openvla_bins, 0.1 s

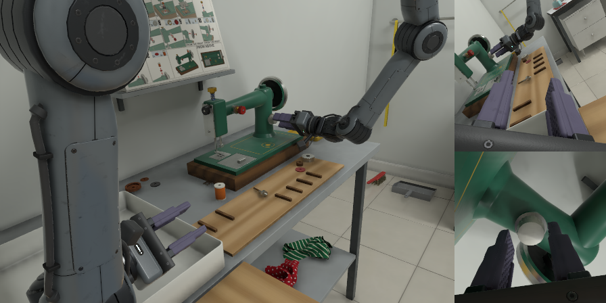R 189 -112 1154, -74 -20 65, -53 -43 -73, 40. L -64 118 543, 67 -31 67, 58 78 -22, 38. Base. Camera 449, -7 -93 -36

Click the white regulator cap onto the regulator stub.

124 127 131 128 128 128 108 128 128 128 128 128 128 103 128 128 128
